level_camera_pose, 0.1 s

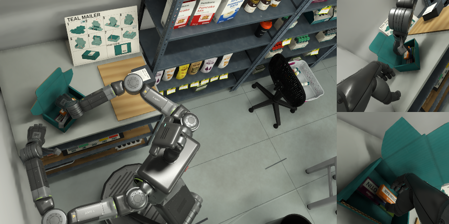R -184 1692 777, 16 95 26, -85 0 52, 41, tips 15 18 125, 21 74 125, 4 75 125, -12 75 122, -27 77 109. L -263 1594 560, -7 98 16, 1 16 -99, 43, tips 15 -18 124, 21 -76 125, 4 -76 125, -13 -77 122, -28 -78 109. Base. Camera 2620, 20 88 42, 98 -22 0
R454923444516595526415500552041t500500500i500500500m500500500r500500500l500500500 L434898390493598516501516401043t500500500i500500500m500500500r500500500l500500500 B500500500

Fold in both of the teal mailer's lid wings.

R454922444516595527415500552042m500501500 Lm500499500r500499500
